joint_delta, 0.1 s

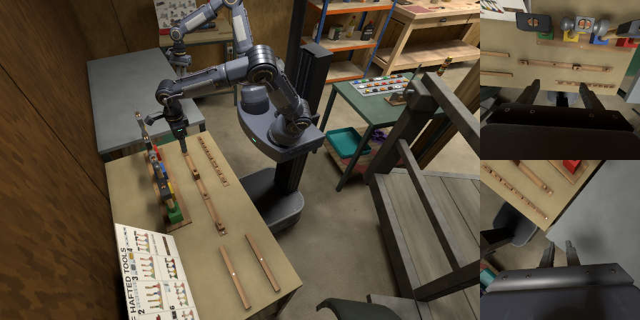R joints 59 8 30 101 -13 60 -71, 374 -426 1087, 12 12 -99, 71 -71 0, 21. L joints -19 40 0 75 -20 73 27, 535 90 1103, 0 0 -100, 0 -100 0, 79. Torso joints 596. Base. Camera 622 800 1746, -30 -60 -74, -89 45 -1

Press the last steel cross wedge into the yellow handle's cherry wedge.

R500500500500500500501500 L497442499583501482510500 B500500500
